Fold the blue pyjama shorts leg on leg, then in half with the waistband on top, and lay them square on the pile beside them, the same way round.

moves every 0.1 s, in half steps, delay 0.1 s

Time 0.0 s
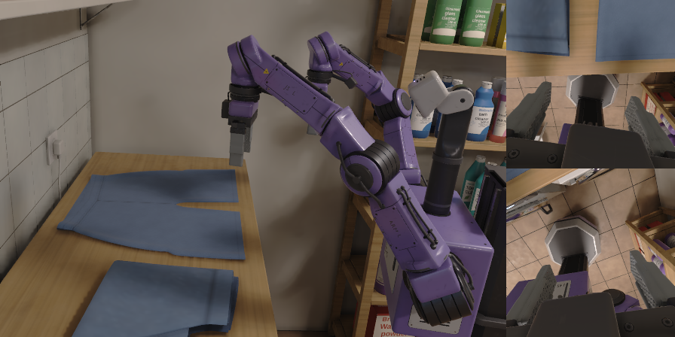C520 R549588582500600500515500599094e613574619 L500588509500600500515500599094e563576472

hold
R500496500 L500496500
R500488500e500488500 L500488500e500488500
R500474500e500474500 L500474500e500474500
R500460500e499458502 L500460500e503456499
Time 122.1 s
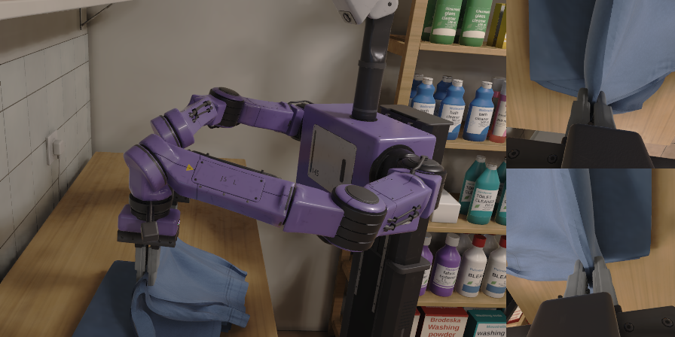C520 R463624478496600493400496500011e486573564 L463624435496600500600504500008e548585433

R466530502495500503500 L466530500499500504500
R468528501497500503500 L468528501
R470526501497500503500 L470526501
R472526502497500503500 L473526500501500504500
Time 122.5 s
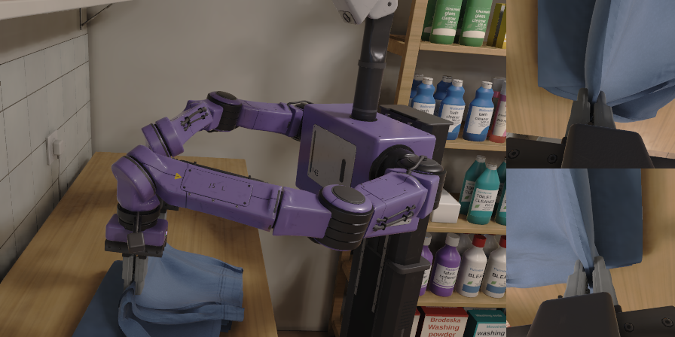C520 R458629478495599490400495500011e485576564 L457629435495600500600505500008e544587436

R473526500497500503500 L473526500
R472524502497500503500 L473524500
R475522501497500503500 L475522501
R477520501 L477520499499500502500
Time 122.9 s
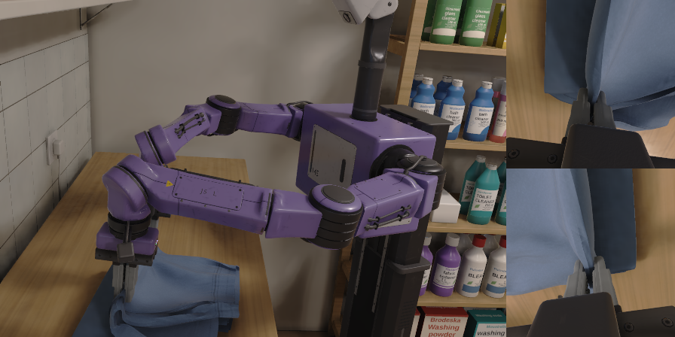C520 R453633478493599489400493500011e485578564 L453633435493600500600507500008e541588440

R477520501497500503500 L479520500499500504500
R479518500 L479518500
R481516500 L481518500
R483516501497500501500 L481516500
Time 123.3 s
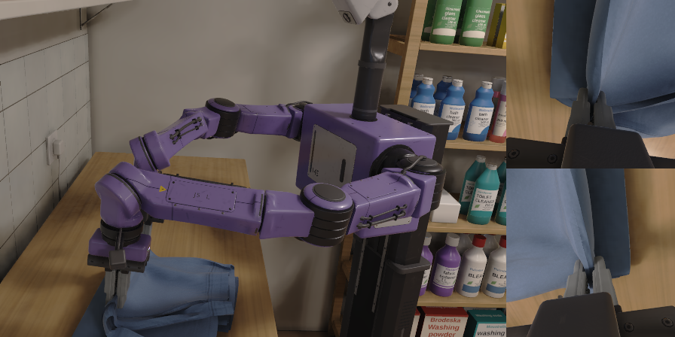C520 R450636478492599487400492500011e485580564 L450636435492600500600508500008e538589443

L487510500499500502500
R493506502
hold
L500500500
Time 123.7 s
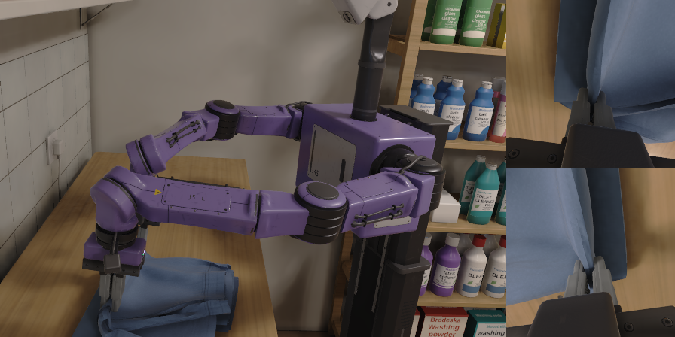C520 R448638478492599486400492500011e485582563 L448638435491600500600509500008e536589446

hold
hold
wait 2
R497500501e499506502 L498500499
R495502503499500502500e496510501 L494502500499500502500
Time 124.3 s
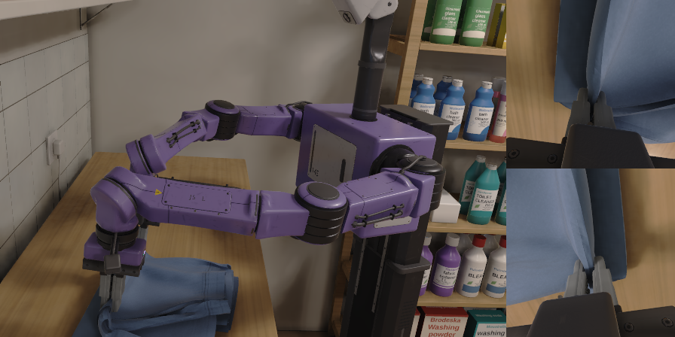C520 R448638478492599486400491500011e485582563 L448638435491600500600509500008e536589446

R491506503501500504500e497510501 L491504501499500504500
R489508503e499506502 L489506503
R488510505501500504500 L489508503501500504500e494512506
R489508503501500504500 L487508502501500504500
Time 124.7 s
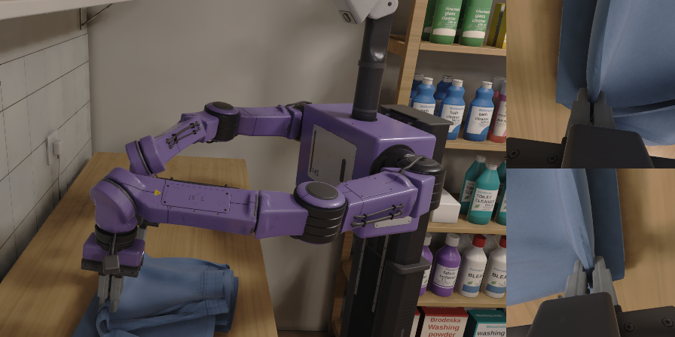C520 R447639479490599486400490500011e485583564 L447639435490600500600510500008e535590446

R488508505500500506500 L487508502500500506500
R486508504 L487508502
R489506503 L489508503498500506500
R491506503499500504500 L491506503
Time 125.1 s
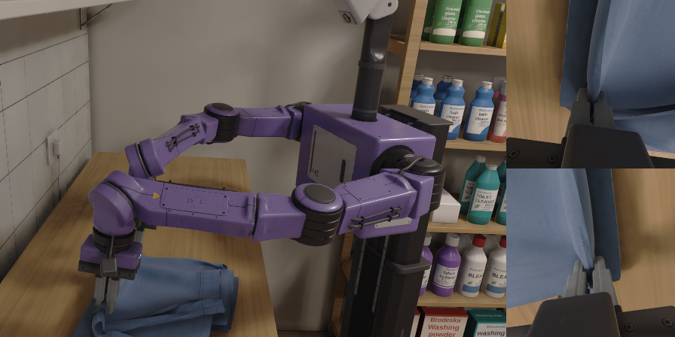C520 R445640479488598487401487500011e484584564 L445640436488599500599512500008e534591447

hold
hold
R497500501
hold
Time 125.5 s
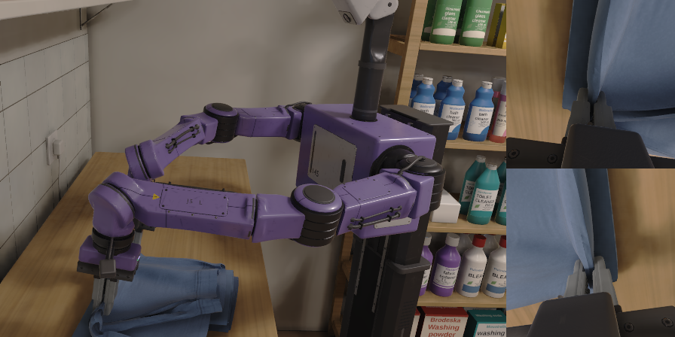C520 R444641479486598486401486500011e484584564 L444641436486599499599514500008e534592448

hold
R496500501500500500510 L496500499502500501510
R494500500500500500516 L494500500502500501519
R492498500 L492498500
R494496498500500500514 L494496500500500500514
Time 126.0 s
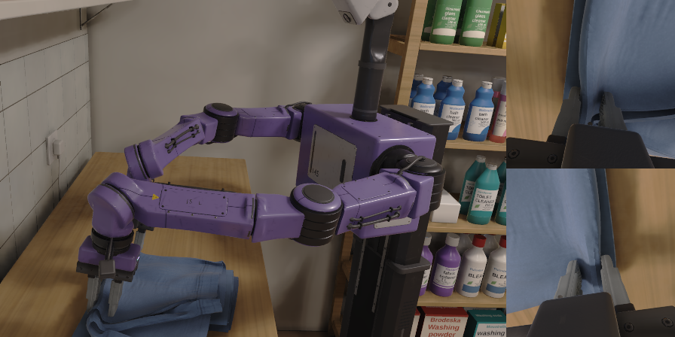C520 R443641480486598486401486500027e484584564 L443641436486599500599514500027e534591448

R496494499 L494494500
R498492499500500500514 L496492501500500500514
R498490499 L497492501
R498490499 L498490499
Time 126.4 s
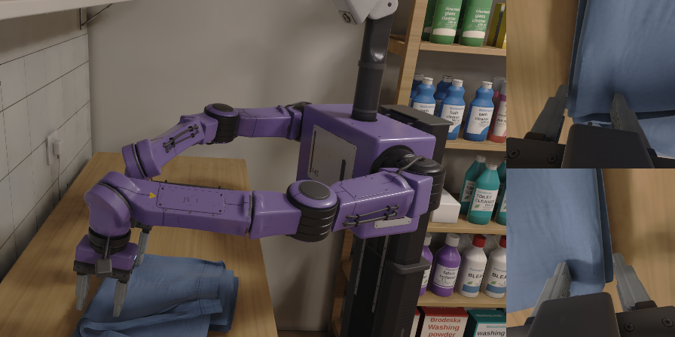C520 R443640479486598486401486500055e485584564 L442640436486599500599514500055e532591450

R500486500 L500486500
R502482501 L503482499
R504476501 L504474501
R506470502500500500504 L506470500500500500503
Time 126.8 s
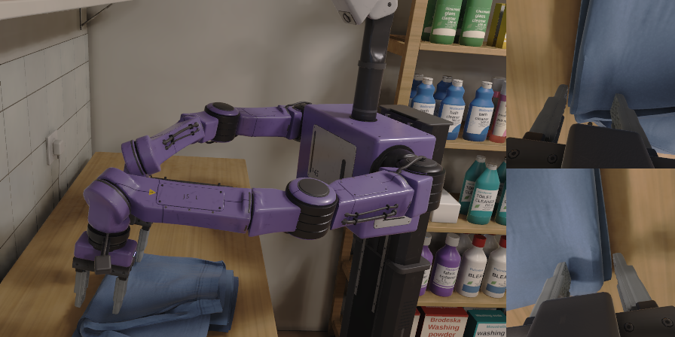C520 R442638479486598486401486500055e485583563 L442638436486599500599514500055e532590451

R508464500 L508464500
R510462501 L510462501
R512462502 L512462502
R514464502 L514462502500500500503
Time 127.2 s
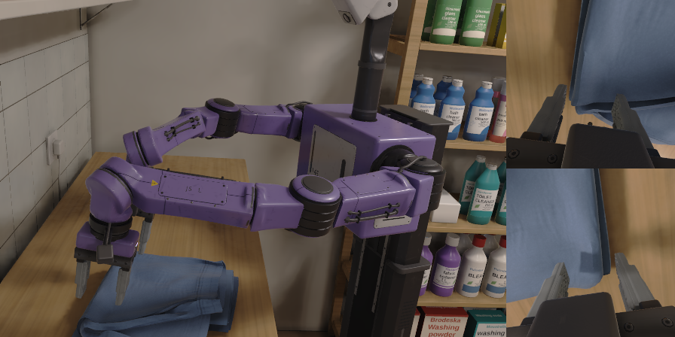C520 R443633479486598486401486500059e485580564 L443633436486599500599514500058e533588449

R515464505501500498500 L516466501501500498500
R517468507499498496503 L518468497503500497500
R517468512 L521470494506500495500
R520470517498498493500 L524470489506498494500
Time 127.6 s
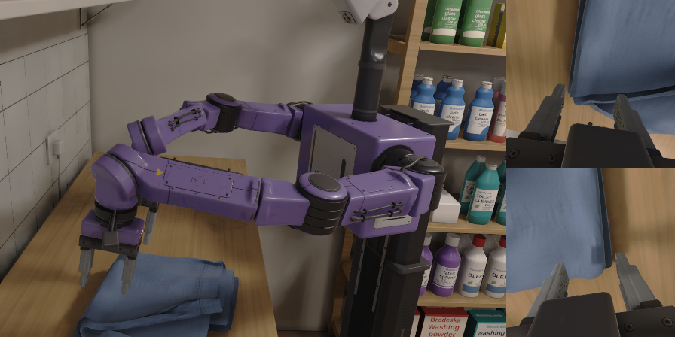C520 R446628480487598486401487500062e485577565 L445628436487599501599513500061e535585446

R525472522498498493500e482488530 L532470485506498494500
R527472527498498493503 L538470480506498494504
R532472533500498494500 L541470475506498494500e520498475
R534472538500498494500 L545472470506498494505
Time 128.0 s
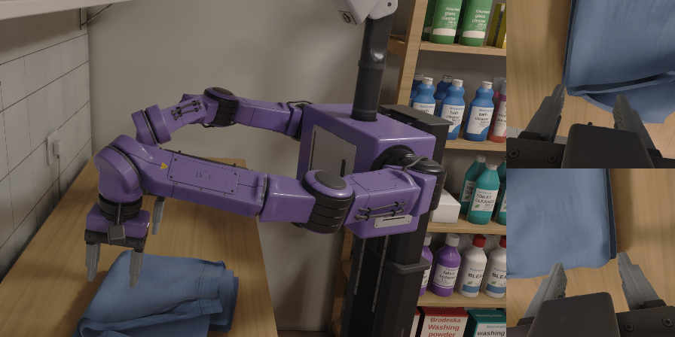C520 R449623483490598485401490499065e482574570 L450623434490599504599510501061e537583444

R538472545500496494500 L550474467509498492500
R539472550498496493500 L555474463
R542472553498498493500 L559472459506498494500
R546474556499498491504e486484567 L562472456506498494500
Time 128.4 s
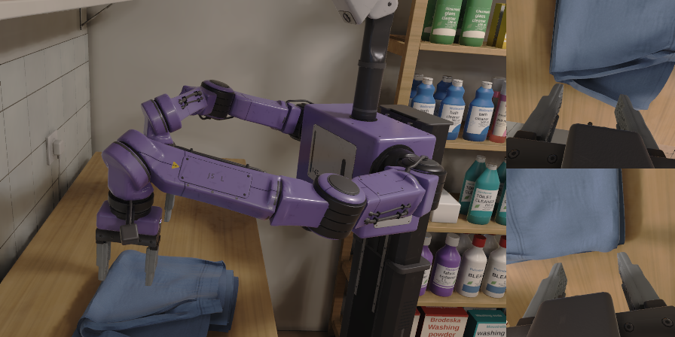C520 R455618489493598484400493497065e479571579 L457619429493599508600507503066e542583439

R549474559500498492500e488486567 L567474454507498492503
R550476563500496492500e489488570 L570476450509498492500
R551474566500498494500e493484571 L572476449506498494500
R551476566500498494500 L570476450506498494500
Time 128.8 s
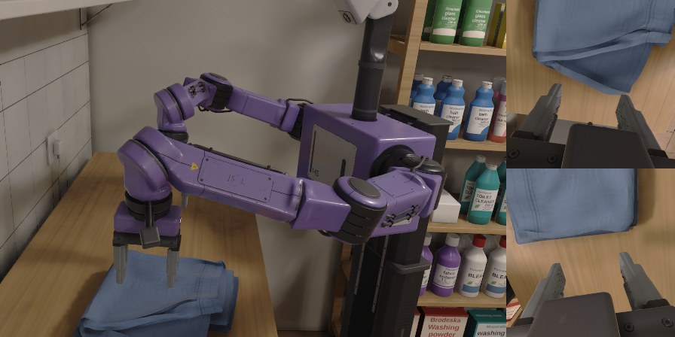C520 R462614498497599483400497496069e477568590 L467614422497599511600503504069e548582433

R540484548 L553482464
R523492528
hold
hold
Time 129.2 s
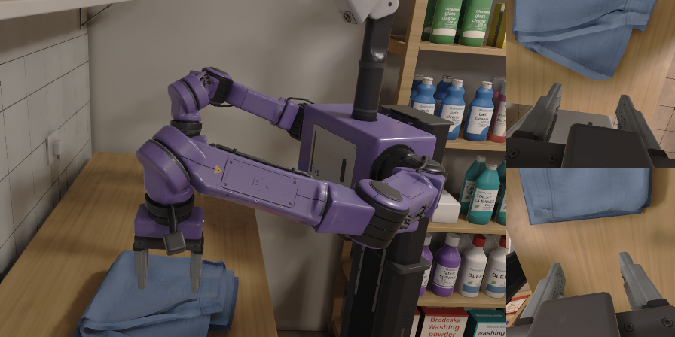C520 R469611507500598482400499495069e477566599 L477611415499599513600500505069e555580429

R500500500501500498500
hold
hold
hold
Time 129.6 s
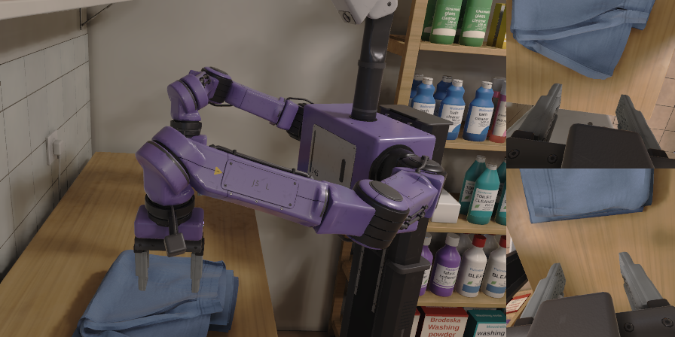C520 R469611507501599483400500496069e477566600 L477611415499599514600500505069e555580428

hold
hold
R498502499 L500500500
hold
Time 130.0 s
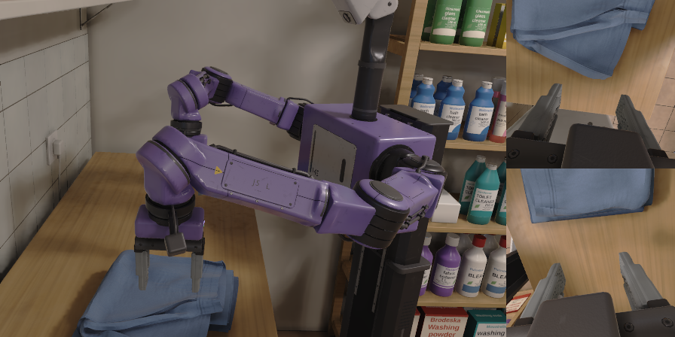C520 R469611507501599483400500496069e477566599 L477611415499599514600500505069e555580428

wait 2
R502498513500500500503 L509496499500500500503
R509494526500500500505 L519494500500498500504
R512490541502500501500 L530490499
R518488550 L536486499500496500503
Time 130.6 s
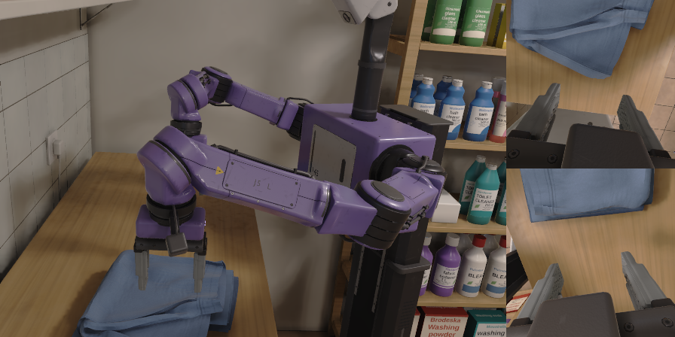C520 R469611508501599483400500496074e477566601 L478611415499599514600500505073e556580428

R518488556504502499500e504494549 L540484498498496499500
R518488562504502499505 L544484499498494499503
R519488567 L547484498
R522486570504502499503 L551482499498494499503e548500479
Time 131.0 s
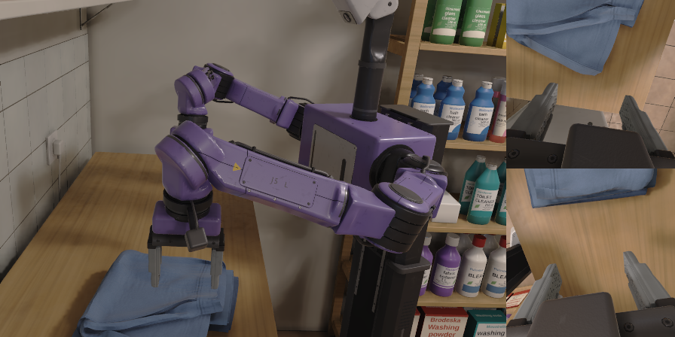C520 R472610516500599484400500496079e477564608 L484609414499599513600500507079e562580424

R525484575 L553480498
R525484575504502499503 L555480498498494499503
R525484577504502499500 L556480496
R525484577506502500503 L555482498498494499500
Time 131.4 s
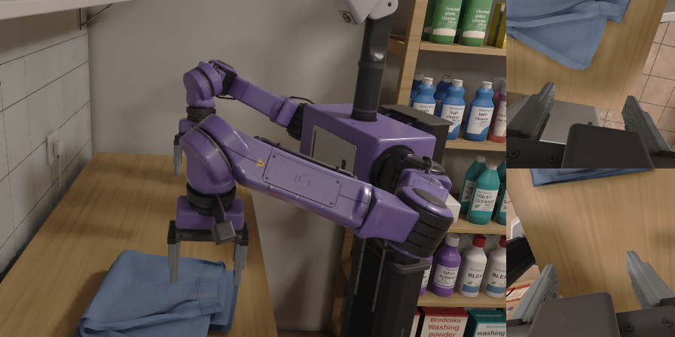C520 R476607528500599486400500497085e480563619 L492606414499599512599500510085e570579421

R525484577e522500563 L555482498
R525484575504502499500e523504561 L553482498498494499505
R524486572504504499500 L551480497
R521486567504504499504 L549482498498494499500
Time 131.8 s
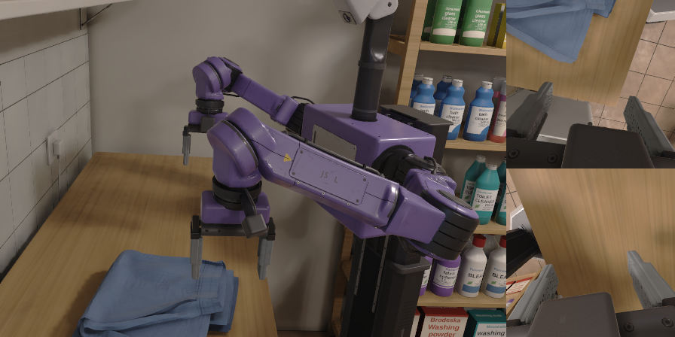C520 R480605540500599488400500498088e483563629 L500603413498599510599500513090e579578419

R520486563 L545484497
R518488558504502499500 L542486498498496499504
R518488551 L538488499499496497500
R514490544 L532488499
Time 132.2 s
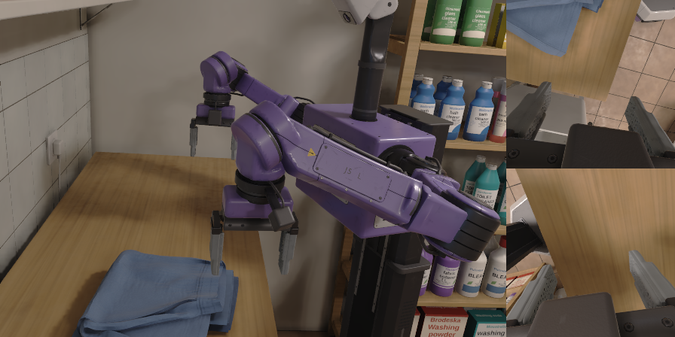C520 R483603550500599490400500500092e488563638 L508600413498600509599501516094e586578418

R510494530 L521492498
R505498516502500501500
R500500506 L504500499500500500500
hold
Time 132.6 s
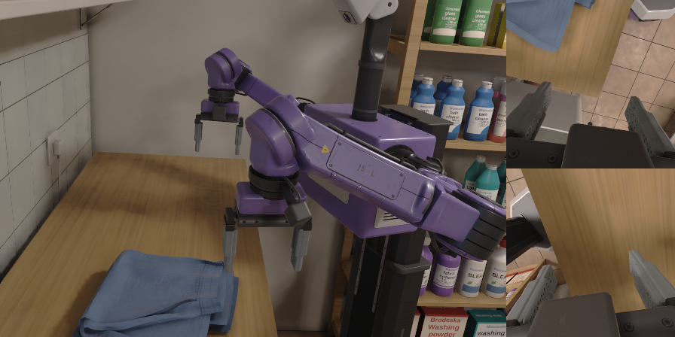C520 R485601556500600490400500500092e490564643 L512599413499600509599500517094e589577418

hold
hold
hold
hold
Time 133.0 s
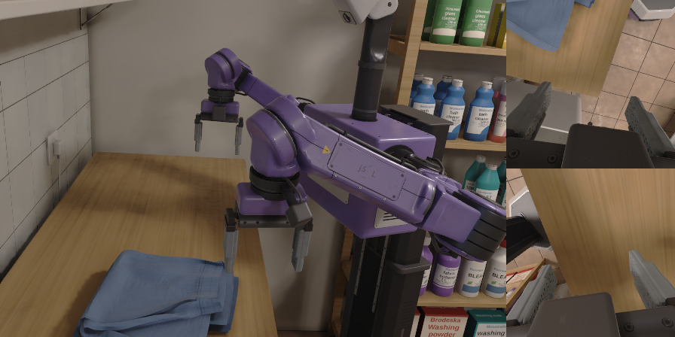C520 R485602556500600491400500500092e490564643 L512599413499600509599500517094e589577418

hold
hold
hold
hold
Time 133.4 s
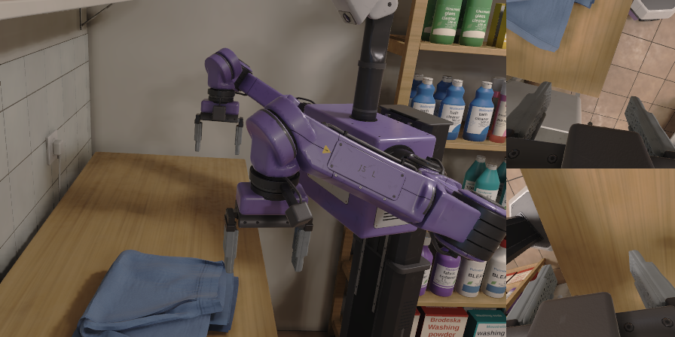C520 R485602556500600491400500500092e490564643 L512599413499600509599500517094e589577418

hold
hold
hold
hold
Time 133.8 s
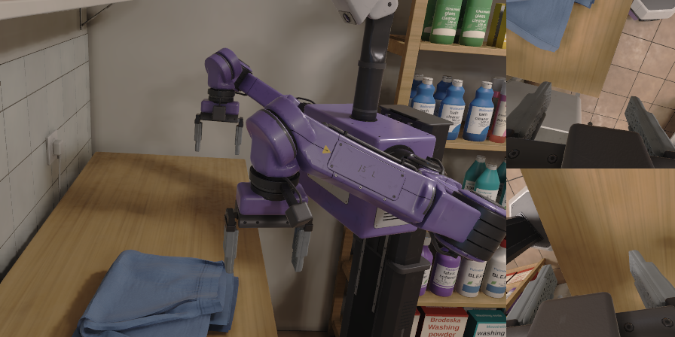C520 R485602556500600491400500500092e490564643 L512599413499600509599500517094e589577418

done
